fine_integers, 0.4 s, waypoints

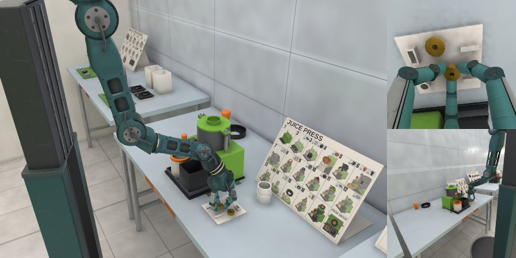R 423 23 25, -1 0 -100, -96 28 1, 20, tips 0 -18 152, 17 10 152, -16 9 152. Base. Camera 221 -926 860, 10 88 -46, 99 -13 -2
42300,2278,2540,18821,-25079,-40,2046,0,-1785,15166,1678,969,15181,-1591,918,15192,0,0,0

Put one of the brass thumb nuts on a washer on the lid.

42311,2281,3037,18823,-25080,-38,560,0,-581,14567,178,69,14381,9,18,14292,-5,0,2
